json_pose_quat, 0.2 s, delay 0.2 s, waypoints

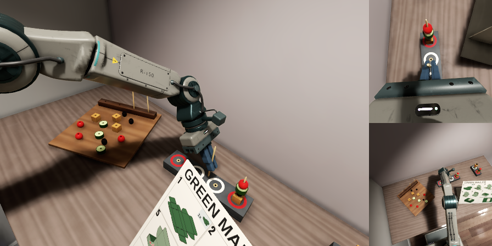R 726 -290 101, 5 -53 -84, -100 -8 -1, 4. Base. Camera 363 -480 547, 61 51 -61, 68 -72 8
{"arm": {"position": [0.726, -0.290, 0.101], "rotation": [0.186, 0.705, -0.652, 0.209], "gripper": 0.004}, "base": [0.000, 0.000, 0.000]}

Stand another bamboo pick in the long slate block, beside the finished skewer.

{"arm": {"position": [0.728, -0.313, 0.097], "rotation": [0.186, 0.705, -0.651, 0.209], "gripper": 0.000}, "base": [0.000, 0.000, 0.001]}
